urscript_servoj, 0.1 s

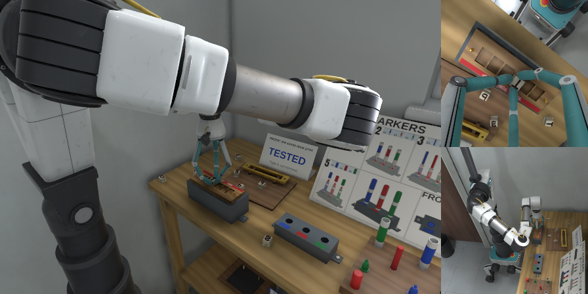R joints 68 32 -94 130 67 -92 2, 379 -24 88, -3 -3 -100, -11 99 -2, 14, tips 0 -9 197, 14 5 198, -14 6 198. Torso joints 401. Camera -90 -539 568, 62 63 -47, 70 -72 -5
servoj([1.1872, 0.5609, -1.6395, 2.2607, 1.1625, -1.5985, 0.0321])
rq_move(235)
set_thumb([0.000, -0.009, 0.197])
set_index([0.014, 0.005, 0.198])
set_middle([-0.014, 0.006, 0.198])
set_torso([0.401])

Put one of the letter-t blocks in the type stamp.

servoj([1.1678, 0.6033, -1.6429, 2.2954, 1.1067, -1.5536, 0.0193])
rq_move(255)
set_thumb([0.000, -0.008, 0.196])
set_index([0.004, 0.004, 0.195])
set_middle([-0.005, 0.003, 0.195])
